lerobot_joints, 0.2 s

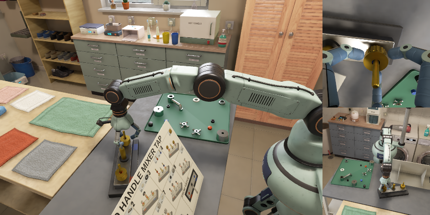R joints -9 66 36 0 73 98, 687 117 73, 0 1 -100, 2 -100 -1, 47, tips 0 -31 133, 28 14 133, -26 17 133. Torso joints 312. Base. Camera 262 685 738, 32 -75 -59, -93 -36 -5
{"j1.pos": -9.4, "j2.pos": 65.7, "j3.pos": 36.4, "j4.pos": -0.5, "j5.pos": 73.0, "j6.pos": 98.3, "grip.pos": 33, "thumb_x.pos": 0.0, "thumb_y.pos": -31.4, "thumb_z.pos": 132.7, "index_x.pos": 28.3, "index_y.pos": 14.1, "index_z.pos": 132.6, "middle_x.pos": -25.7, "middle_y.pos": 17.3, "middle_z.pos": 132.7, "t1.pos": 311.9, "forward.pos": 0.0, "left.pos": 0.0, "turn_left.pos": 0.0}

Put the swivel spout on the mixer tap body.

{"j1.pos": -9.4, "j2.pos": 63.8, "j3.pos": 34.8, "j4.pos": -0.4, "j5.pos": 76.5, "j6.pos": 98.3, "grip.pos": 33, "thumb_x.pos": 0.0, "thumb_y.pos": -31.4, "thumb_z.pos": 132.7, "index_x.pos": 27.4, "index_y.pos": 15.5, "index_z.pos": 132.6, "middle_x.pos": -27.3, "middle_y.pos": 16.5, "middle_z.pos": 132.1, "t1.pos": 311.9, "forward.pos": 0.0, "left.pos": 0.0, "turn_left.pos": 0.0}
